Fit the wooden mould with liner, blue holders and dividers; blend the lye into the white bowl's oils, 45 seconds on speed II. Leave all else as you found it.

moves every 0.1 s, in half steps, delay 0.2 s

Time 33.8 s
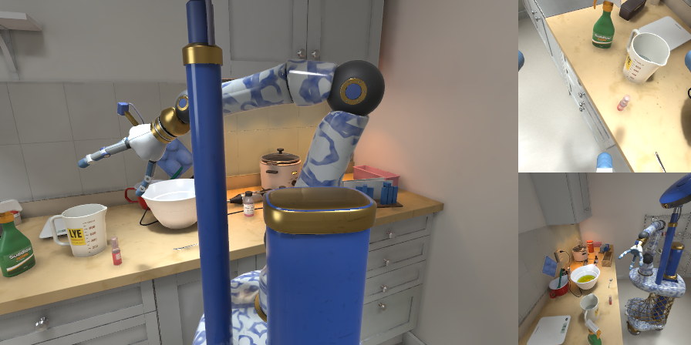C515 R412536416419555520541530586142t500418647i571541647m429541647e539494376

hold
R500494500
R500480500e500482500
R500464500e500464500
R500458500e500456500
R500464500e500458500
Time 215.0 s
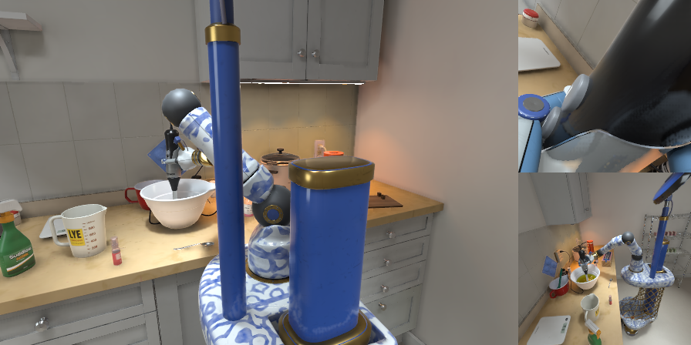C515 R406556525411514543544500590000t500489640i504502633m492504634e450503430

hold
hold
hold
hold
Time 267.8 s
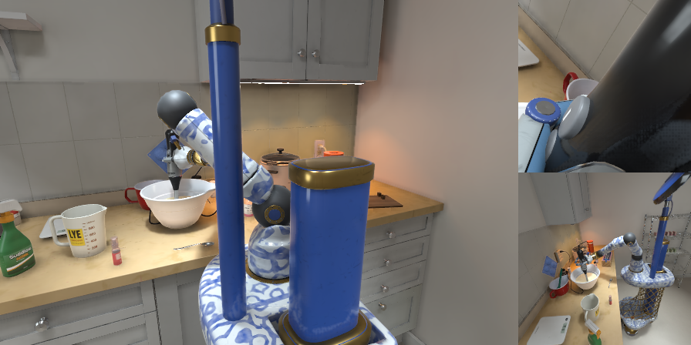C515 R405555530418513555556500583004t500496642i512512642m494507637e448504426

R499496496
hold
R499498496
R499498494
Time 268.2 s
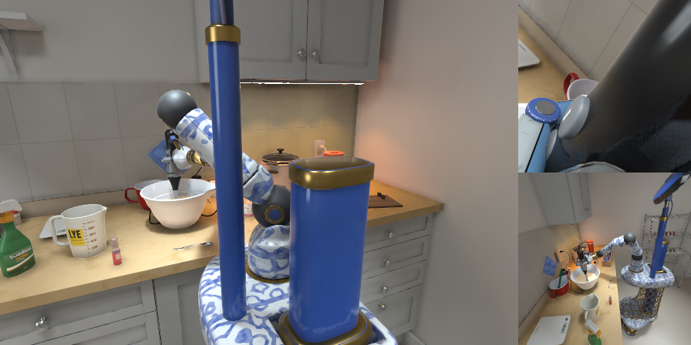C515 R404555530418513555556500583004t500496642i512512642m494507637e448503426

hold
R501496496
R499496494
hold
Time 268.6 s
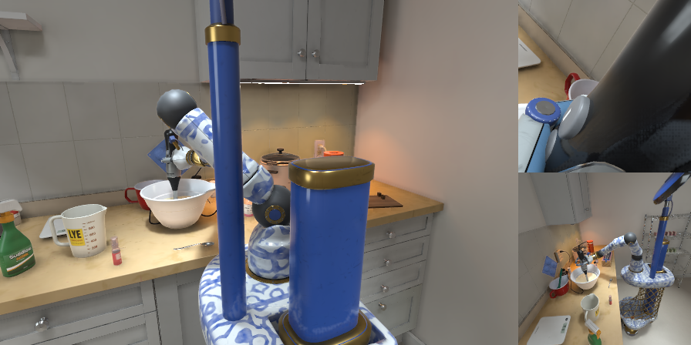C515 R404555529418513555556500583004t500496642i512512642m494507637e448503425

R501498494
R503498495
R503496495
R503496495
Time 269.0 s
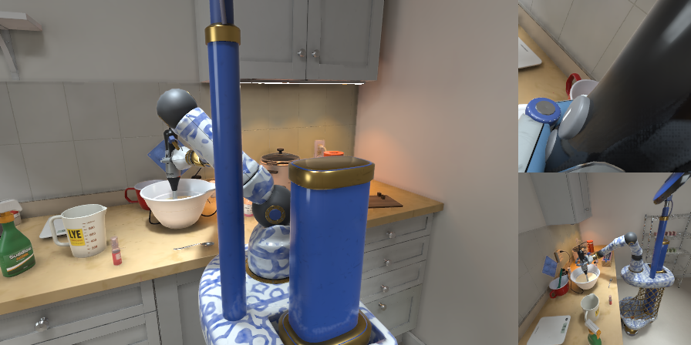C515 R404555528418514555556500583004t500496642i512512642m494507637e448503424

R503498495
R503498495
R505498495
R505498495
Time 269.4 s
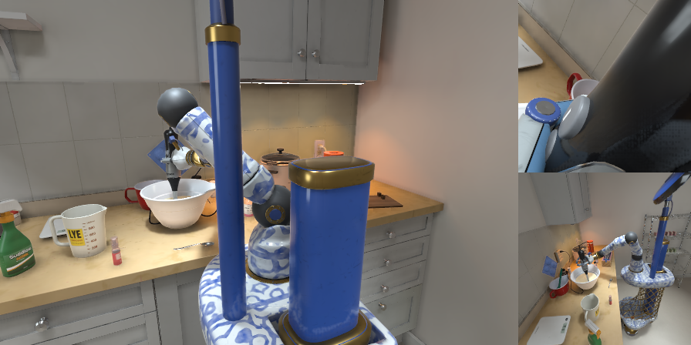C515 R405555527418513555556500583004t500496642i512512642m494507637e449502424

R505496497
R505496497
R507498497
R506498499
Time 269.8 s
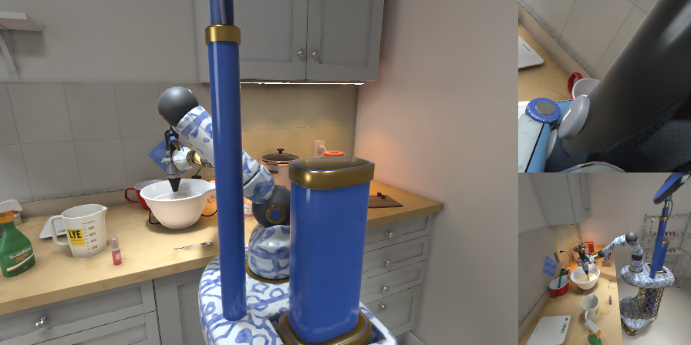C515 R405555526418513555556500583004t500496642i512512642m494507637e450501424

R506498501
R506498501
R506498501
R506496501
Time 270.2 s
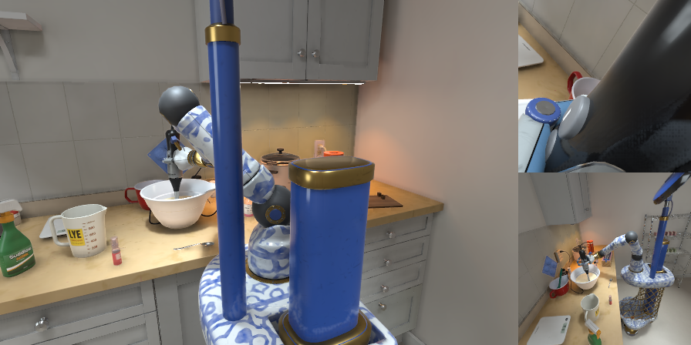C515 R407555526418513555556500583004t500496642i512512642m494507637e450501424

R504496501
R503498503
R503498503
R503498503
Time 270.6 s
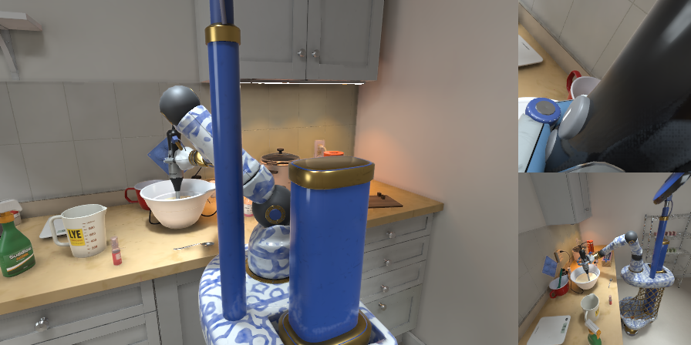C515 R407555527418513555556500583004t500496642i512512642m494507637e450501425

R502496502
R500496502
R500498502
R500498502
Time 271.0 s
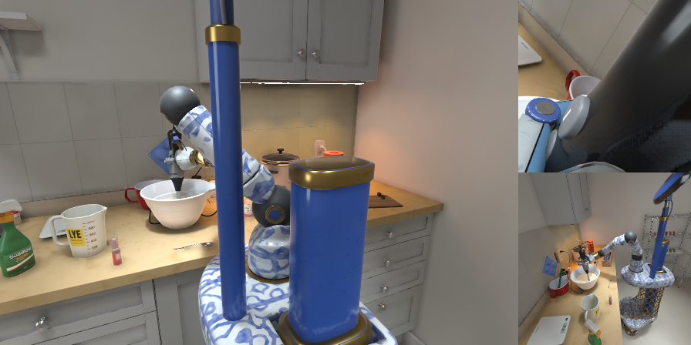C515 R408555527418513555556500583004t500496642i512512642m494507637e450501425

hold
R500496500
R500496500
R500498502
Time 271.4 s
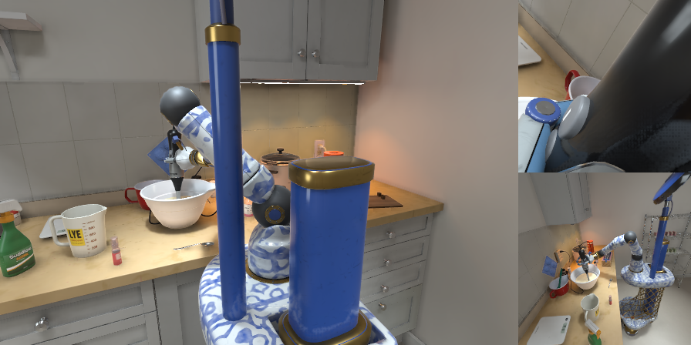C515 R407555528418514555556500583004t500496642i512512642m494507637e450502426

R498498500e495506497
Re493506496
hold
R500496500
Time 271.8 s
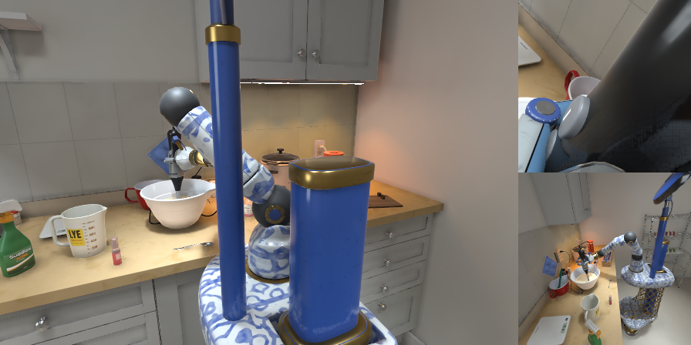C515 R407555528418514555556500583004t500496642i512512642m494507637e449503425

hold
hold
R500498498
R500500498
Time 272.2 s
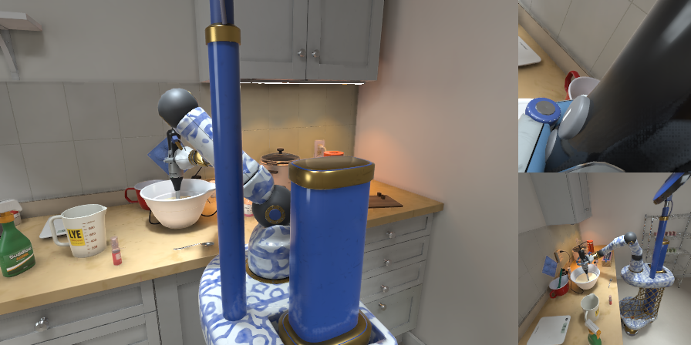C515 R407555528418514555556500583004t500496642i512512642m494507637e449503425

R500502498
hold
R502500498
R500500498
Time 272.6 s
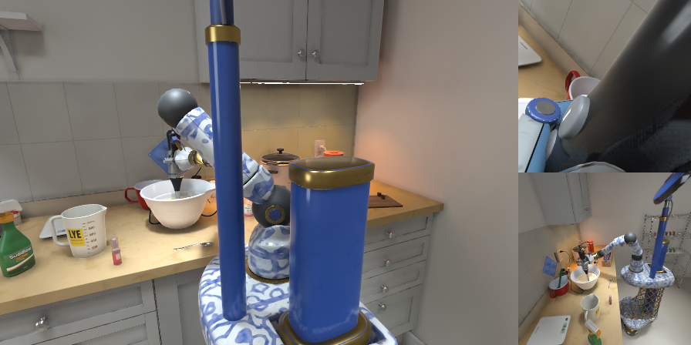C515 R407556528418514555556500583004t500496642i512512642m494507637e448503425

R500500498
R500500498
R502500498
R502500498
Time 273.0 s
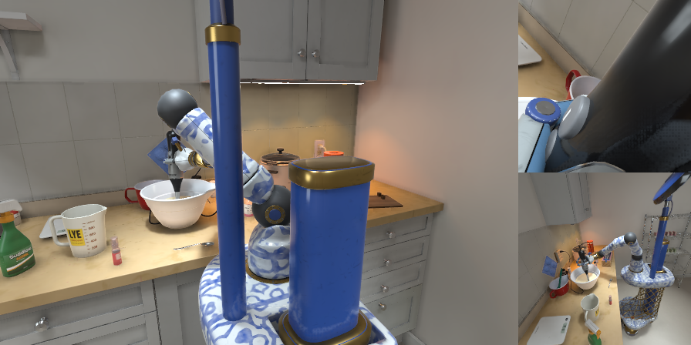C515 R407557528418513555556500583004t500496642i512512642m494507637e448503425

R500500500
R500500500
hold
hold
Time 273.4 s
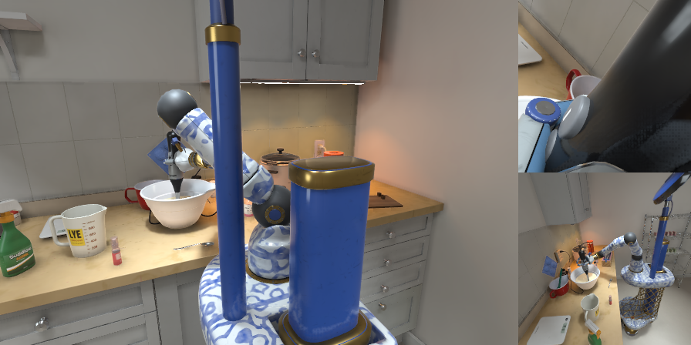C515 R407557528418514555556500583004t500496642i512512642m494507637e448503426

hold
hold
hold
Rt500494501i507504498m492505501
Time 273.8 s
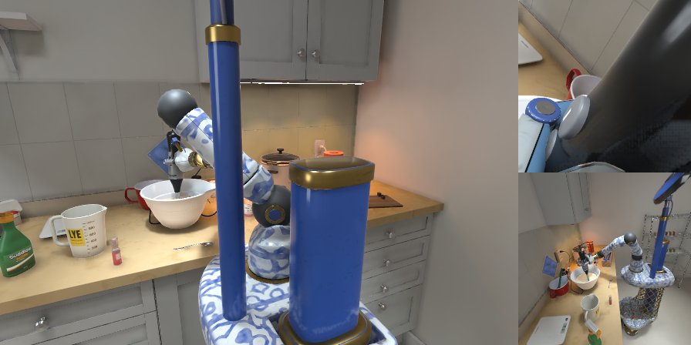C515 R407557528418514555556500583004t500496642i512512642m495507637e448503426

Rt500490499m493504499
Rt500490499i508502498m493502499
Rt500490499i510500499m491501500
Rt500490498i512500500m489502501
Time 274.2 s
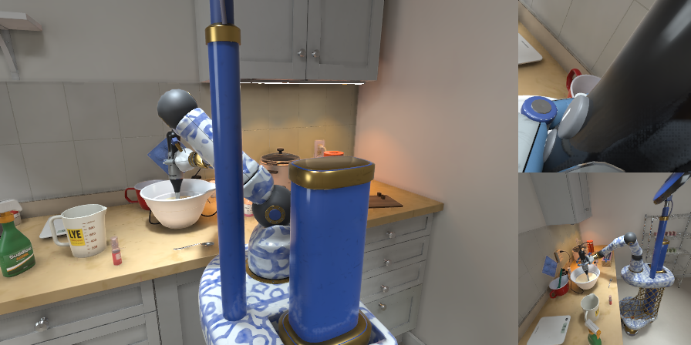C515 R407557528418514555556500583016t500489642i517516640m490510636e448503426

Rt500490498i514502502m489506503
R500502500502500500500t500486501i514507503m489508504
Rt500484502i510509502m489509503
Rt500486501i504507501m489508502
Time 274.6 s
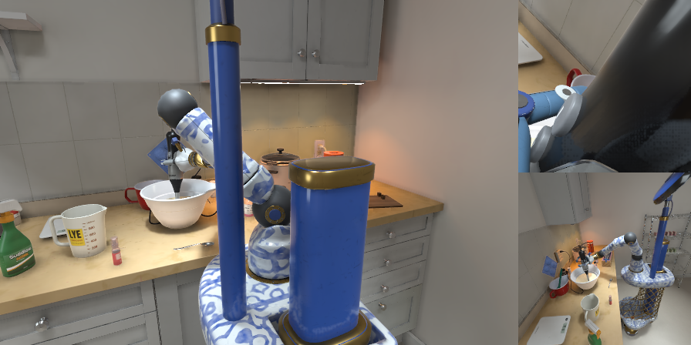C515 R407557528418514555556500583038t500477640i530516640m479513638e448503426

Rt500490497i500504500m490506500
Rt500490497
Rt500495497
Rt500499501m499501500
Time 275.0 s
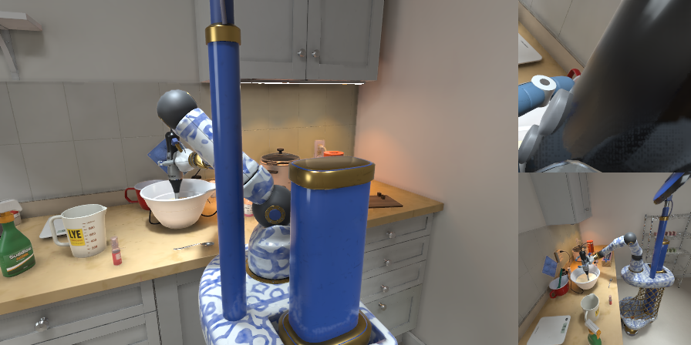C515 R407557528418514555556500583065t500461640i536524642m467522640e448503426

Rt500503503
hold
Rt500502502
hold
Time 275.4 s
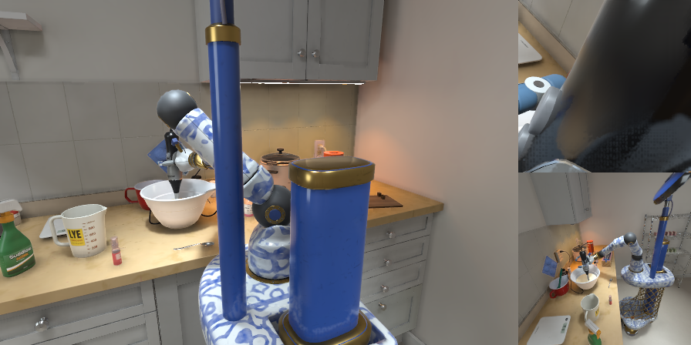C515 R407557528418514555556500583068t500459641i536524642m465523640e448503426

hold
hold
hold
hold
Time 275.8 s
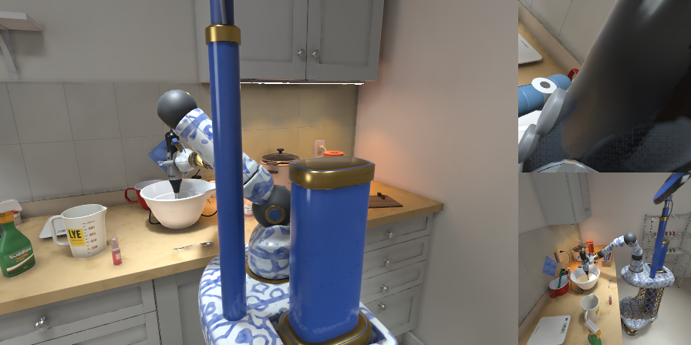C515 R407557528418514555556500583067t500460642i536524642m465523640e448503426

hold
hold
hold
hold
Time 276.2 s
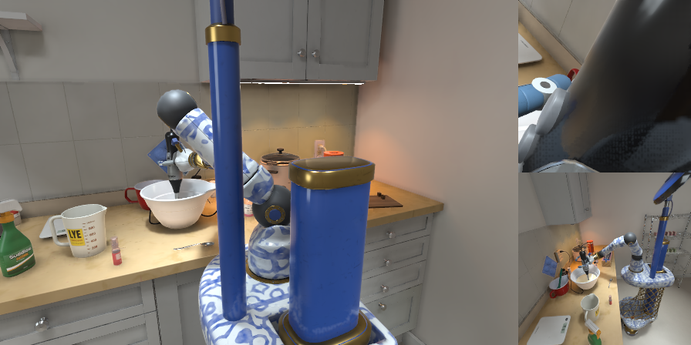C515 R407557528418514555556500583067t500460642i536524642m465523640e448503426

hold
hold
R507498495500504500500
R516498491500510500500
